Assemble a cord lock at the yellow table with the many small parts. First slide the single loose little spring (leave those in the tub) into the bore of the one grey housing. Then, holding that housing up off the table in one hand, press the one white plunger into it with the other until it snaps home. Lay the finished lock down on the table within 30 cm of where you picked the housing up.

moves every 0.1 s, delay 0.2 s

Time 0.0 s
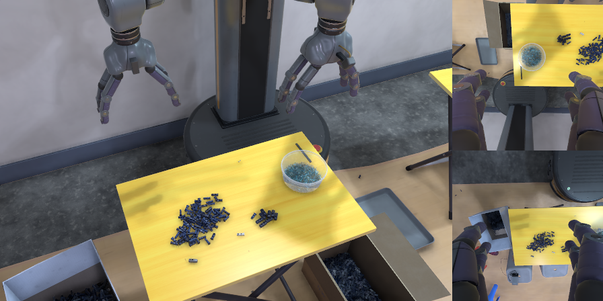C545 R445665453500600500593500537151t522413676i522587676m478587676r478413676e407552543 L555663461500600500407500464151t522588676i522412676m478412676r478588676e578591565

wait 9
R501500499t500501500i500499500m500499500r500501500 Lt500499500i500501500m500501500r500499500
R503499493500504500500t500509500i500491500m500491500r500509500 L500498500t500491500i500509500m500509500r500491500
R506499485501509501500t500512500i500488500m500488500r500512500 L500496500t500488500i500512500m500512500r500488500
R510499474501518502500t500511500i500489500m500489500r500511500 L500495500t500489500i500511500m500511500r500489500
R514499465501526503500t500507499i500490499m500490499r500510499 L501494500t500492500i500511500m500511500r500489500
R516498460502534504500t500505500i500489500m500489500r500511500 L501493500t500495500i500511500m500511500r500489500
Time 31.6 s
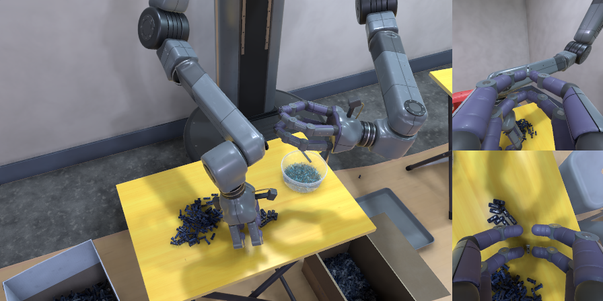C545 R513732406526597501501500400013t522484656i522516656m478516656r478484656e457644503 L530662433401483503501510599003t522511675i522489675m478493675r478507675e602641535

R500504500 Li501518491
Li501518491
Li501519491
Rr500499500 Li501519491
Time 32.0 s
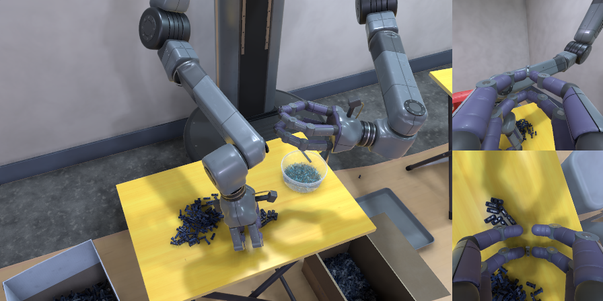C545 R514734406526597500502500400013t522484656i522516656m478516656r478485656e458644503 L530662433401483503501510599003t522511675i522489675m478493675r478507675e602641535

Li501518491
Rt500506500i500495499m500495500r500504500 Li501518491
Rt500505501i500495500r500504501 Li501518491
Rt500505500i500495500r500504501 Li501518492
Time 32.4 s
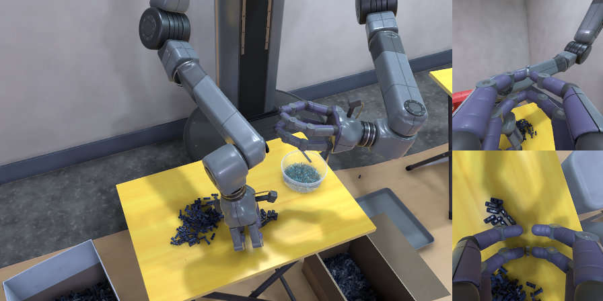C545 R514734406526597500502499400013t522484656i522516656m478516655r478484655e458644503 L530662433401483503501510599003t522511675i522489675m478493675r478507675e602641535

Rt500504500i500495500m500496501r500504501 Li501518492
Rt500504500i500495500m500496501r500504501 Li501518491
Rt500504500i500495500m500500501r500500501 Li501519491
R500501500t500499499i500499499m500498499r500502499 Li501519491
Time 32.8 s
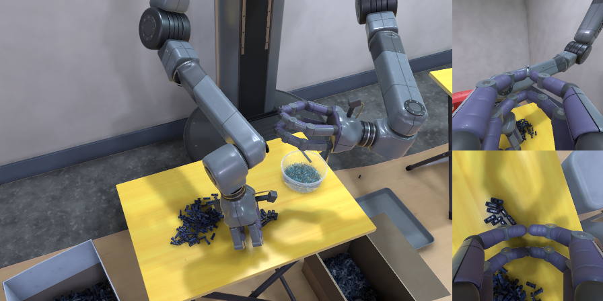C545 R514734406526597500502499400000t522491656i522510656m478511656r478488656e458644503 L530662433401483503501510599003t522511675i522489675m478493675r478507675e602641535

R500500500t500499498i500498498m500497498r500503498 Li501519491
R500498500t500500498 Li501519491
R500495500i500497498m500496498r500504498 Li501519491
R500492500t500503498i500496497m500494496r500506496 Li501519491
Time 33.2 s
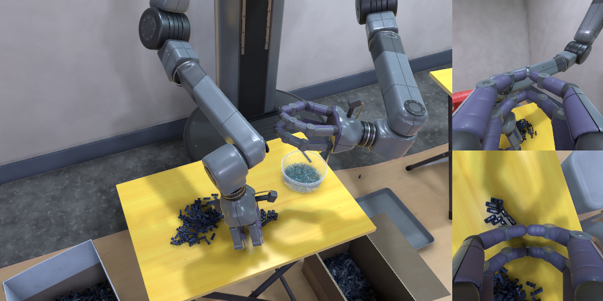C545 R514733406526597500502500400000t522491655i522508656m478510656r478488656e458644503 L530662433401483503501510599003t522511675i522489675m478493675r478507675e602641535

R500491501t500501500i500498499m500497498r500504498 Li501519491
R500491501i500499499r500503498 Li501519491
R500491500 Li501518491
R500493500 Li502518491
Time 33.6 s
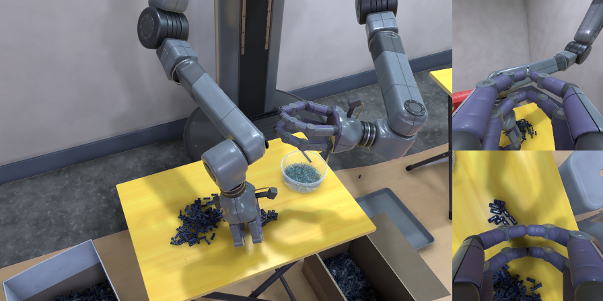C545 R514730406526597500502499400000t522491655i522507655m478510656r478488656e457644504 L530662433401483503501510599003t522511675i522489675m478493675r478507675e602641535

Li502519491
R500499500 Li502518492
Li502518492
Li502518492
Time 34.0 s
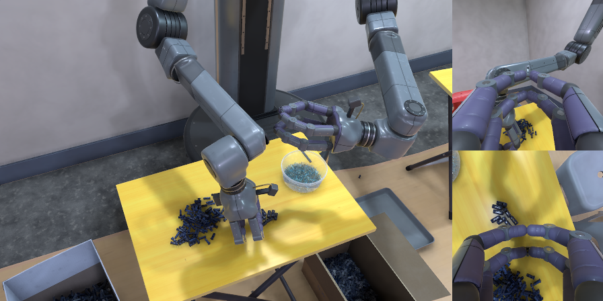C545 R514728406526597500502499400000t522491655i522508655m478510656r478488656e456644504 L530662433401483503501510599003t522511675i522489675m478493675r478507675e602641535

R500499500 L499500500501500500500i502519491
R500492500 L496499499504500499500i502519491
R500483501500501499500 L491499499507501497500i502519491
R498471503500502493500 L486498498513502495500i502519491
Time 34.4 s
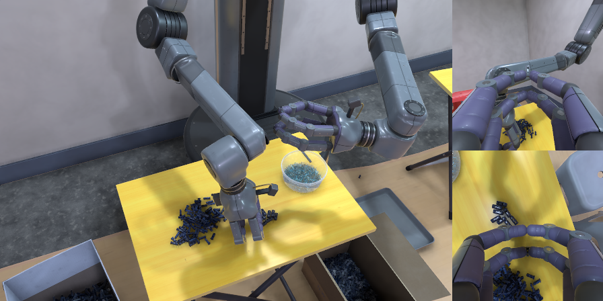C545 R514727406526597500502500400000t522491655i522508655m478510656r478488656e456643504 L530662433401483503501509600003t522511675i522489675m478493675r478507675e602641535

R495461505499504485500 L483497497518502494500i502519491
R494457507498505479500 L482497497520502493500t500486494i502521491m500518491r500482491
R494458509499506476500 L483498498520501492500t500483492i502525488m500522488r500478488
R494460509499506475500 L486498498517500494500t500481490i502528485m500525486r500475486
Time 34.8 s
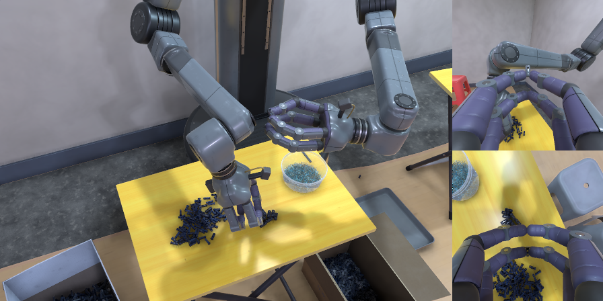C545 R513713407540592497498498400000t522491655i522508655m478510656r478488656e451643509 L524662432401490503504487599003t522511675i522489675m478493675r478507675e602641535

R494463508499505475500 L488499498512500496500t500478489i501532482m500529483r500471483
R494466507500505475500 L493499498506500498500t500476487i501536479m500532480r500468480
R495468507501505474500 Lt500481490i502530484m500526485r500474485
R495470507501504474500 Lt500487494i502521490m500518491r500482491
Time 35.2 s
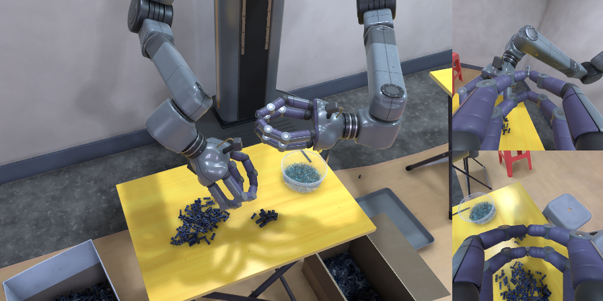C545 R511696411569572491488498401000t522491655i522508655m478510656r478488656e446644522 L517661431400498502503465594002t522510675i522489676m478494674r478506674e602641535

R496470507500504474500 Lt500489495i502519492m500515493r500485493
R496470507500504474500 Li502519491
R496470506501503473500 Li502519491m500516492r500484492
R496471506501502473500 Li502519491
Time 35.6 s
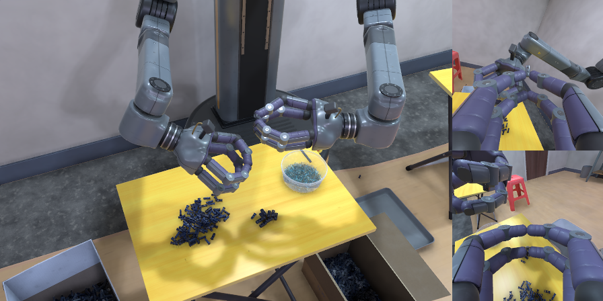C545 R510683413588546486483503402000t522491655i522508655m478510656r478488656e449646531 L517661431400498502503465594003t522511675i522489676m478493675r478507675e602641534

R497471507501502474500 Li502519491
R497470507501502474500 Li502519491
R497468507501501473500 Li502519491
R497466507501500473500 Li502519491
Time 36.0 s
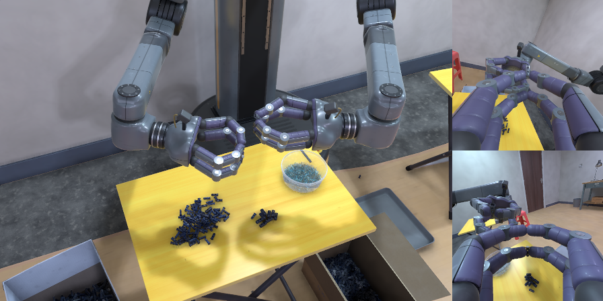C545 R508667416598506482481512403000t522491655i522508655m478510656r478488656e456649535 L517661431400498502503465594003t522511675i522489676m478493675r478507675e602641534

R498464507501500473500 Li502519491
R498461509501499474500 Li502519491
R499459510501499475500 Li502519491
R503472511500499480500 Li502519491
